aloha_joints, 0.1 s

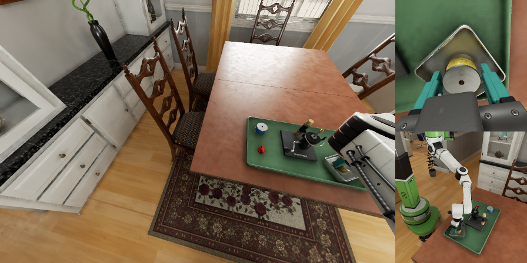R joints 29 69 96 48 -78 -72 -57, 644 -511 56, 0 0 -100, -38 -93 0, 67. Torso joints 478. Base. Camera 515 185 632, 58 -8 -81, -13 -99 0
[0.503, 1.211, 1.669, 0.835, -1.358, -1.260, -1.000, 0.71, 0.478, 0.000, 0.000, 0.000]

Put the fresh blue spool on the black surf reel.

[0.478, 1.244, 1.656, 0.898, -1.359, -1.303, -1.030, 0.71, 0.478, 0.000, 0.000, 0.000]
